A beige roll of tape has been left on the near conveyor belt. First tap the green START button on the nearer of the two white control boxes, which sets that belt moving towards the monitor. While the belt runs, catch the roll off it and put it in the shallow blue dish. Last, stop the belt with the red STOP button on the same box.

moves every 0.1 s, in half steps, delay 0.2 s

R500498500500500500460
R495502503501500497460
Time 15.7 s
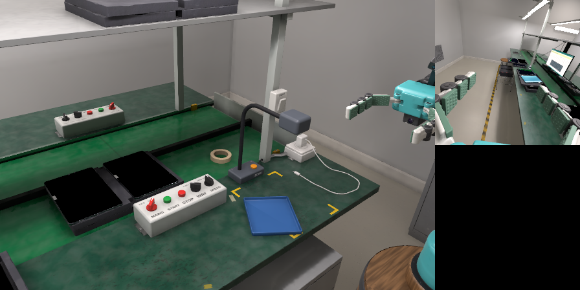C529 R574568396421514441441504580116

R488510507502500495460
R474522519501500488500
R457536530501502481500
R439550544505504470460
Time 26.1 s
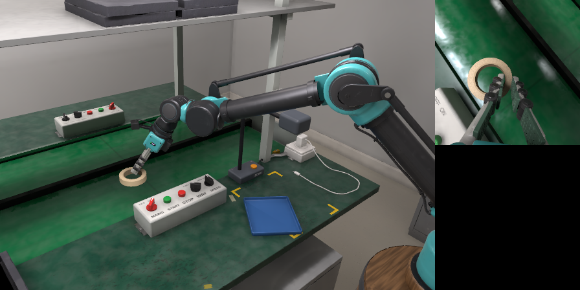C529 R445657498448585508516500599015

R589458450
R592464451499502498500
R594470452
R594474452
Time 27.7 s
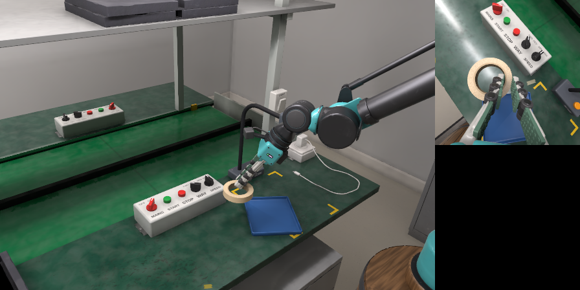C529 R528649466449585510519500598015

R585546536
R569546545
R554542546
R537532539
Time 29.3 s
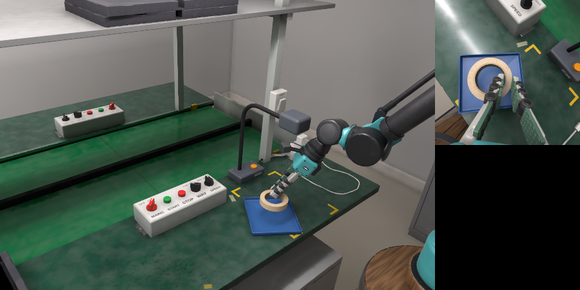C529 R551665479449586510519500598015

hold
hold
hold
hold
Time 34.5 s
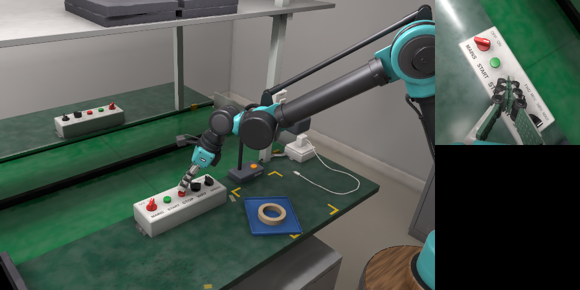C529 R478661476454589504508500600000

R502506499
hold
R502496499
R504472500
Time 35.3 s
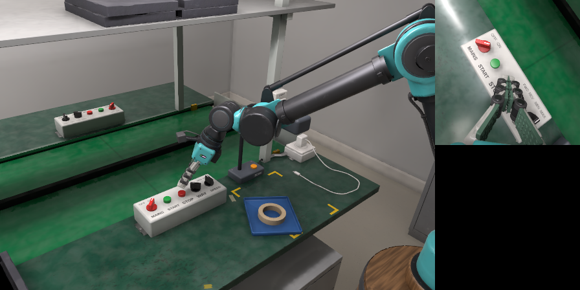C529 R481653475454589504508500600000

R554424496501500502540
R546446496500500500540
R530468497500500500540
R515486499500500500540
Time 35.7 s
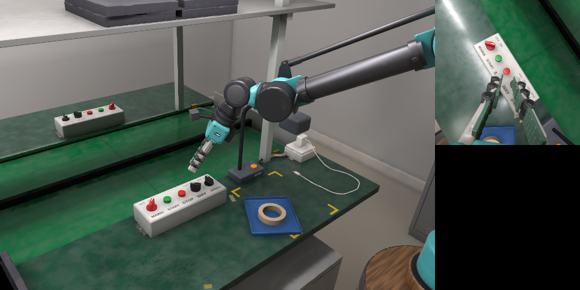C529 R490637475454589504508500600036

R506494499500500500540
R502496499500500500540
R502498499500500500540
R502498499500500500540
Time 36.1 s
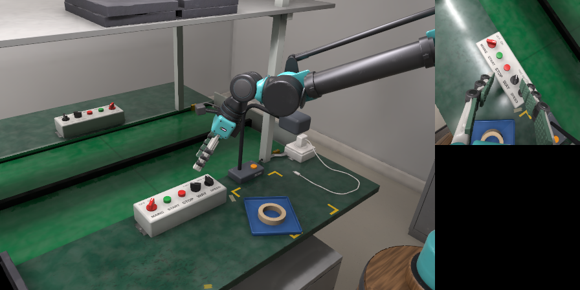C529 R492635475454589504508500600068

R502498499500500500534
hold
hold
hold
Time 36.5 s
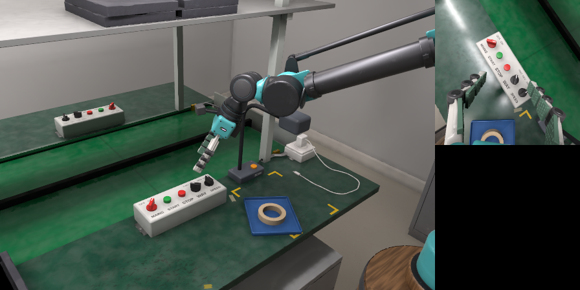C529 R492636475454589504508500600089

hold
hold
hold
hold
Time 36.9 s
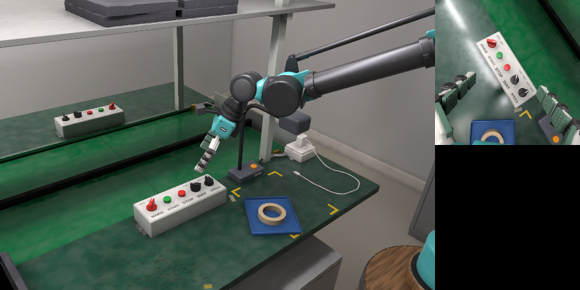C529 R492636475454589504508500600116

hold
R502496499
hold
hold
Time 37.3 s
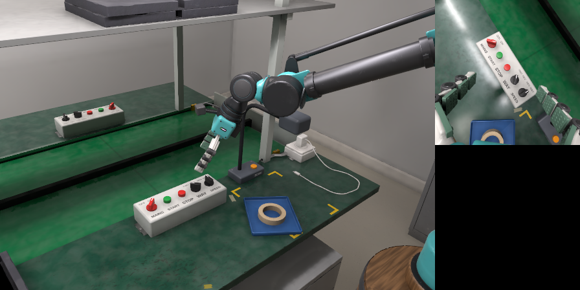C529 R492635475454589504508500600116

hold
hold
hold
hold
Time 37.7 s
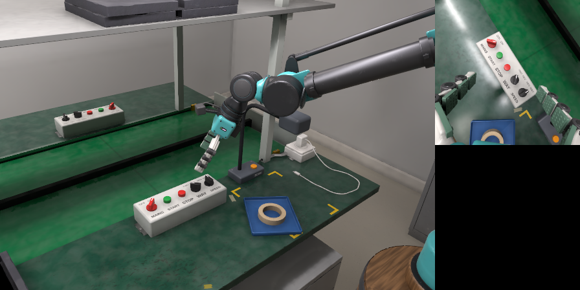C529 R492635474454589504508500600116

done
